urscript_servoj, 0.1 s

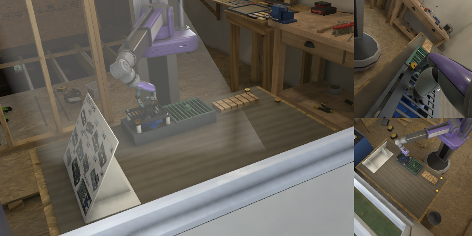R joints 26 86 230 29 -109 -126, 648 -203 120, 0 0 -100, -25 97 0, 16, tips 15 22 121, 15 70 122, 6 36 87, -9 31 78, -18 32 70. Torso joints 691. Base. Camera 2174 -436 870, -85 20 -48, 27 96 -7
servoj([0.4498, 1.5011, 0.230, 0.5127, -1.9080, -2.2034])
rq_move(211)
set_thumb([0.015, 0.022, 0.121])
set_index([0.015, 0.070, 0.122])
set_middle([0.006, 0.036, 0.087])
set_ring([-0.009, 0.031, 0.078])
set_little([-0.018, 0.032, 0.070])
set_torso([0.691])
set_base([0.000, 0.000, 0.0000])

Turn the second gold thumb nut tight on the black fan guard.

servoj([0.4575, 1.4980, 0.219, 0.5028, -1.9154, -2.2205])
rq_move(209)
set_thumb([0.015, 0.021, 0.122])
set_index([0.015, 0.070, 0.123])
set_base([0.000, 0.000, 0.0001])
